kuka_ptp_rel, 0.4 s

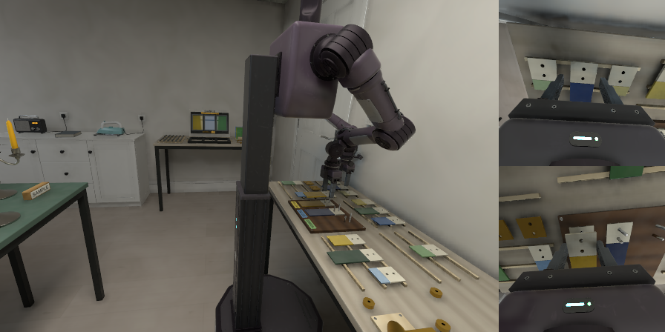R joints 47 -2 -95 79 -76 -42 167, 272 94 70, 0 0 -100, 1 -100 0, 55. L joints 58 45 -94 72 -57 -13 115, 470 297 46, 0 0 -100, 1 -100 0, 69. Torso joints 885. Base. Camera -266 -824 478, 16 95 -28, 99 -15 4

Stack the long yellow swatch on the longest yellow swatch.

R: PTP_REL {A1 -0.02, A2 0.20, A3 -0.02, A4 0.12, A5 0.10, A6 -0.01, A7 -0.12}
R: GRIP(43.9)
L: PTP_REL {A1 -0.29, A2 -0.53, A3 -0.07, A4 -0.79, A5 0.36, A6 0.08, A7 -0.26}
